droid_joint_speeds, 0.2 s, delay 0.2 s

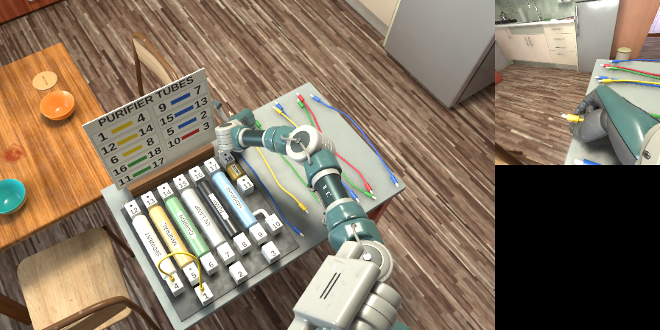R joints 79 48 -122 51 -132 59 -13, 635 -595 812, 57 -30 -76, -46 -89 0, 8, tips 15 30 124, 15 63 126, 7 43 71, -10 40 64, -21 39 59. Torso joints 686. Base. Camera 132 190 2092, 25 -43 -87, -87 -49 -1

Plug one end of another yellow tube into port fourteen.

[0.00, 0.00, 0.00, 0.00, 0.00, 0.00, 0.00, 0.99, 0.000, 0.022, 0.000, 0.006, -0.029, 0.000, 0.000, 0.000, 0.000, 0.000, 0.000, 0.000, 0.000, 0.000, 0.000, 0.000, 0.000, 0.000, 0.00]
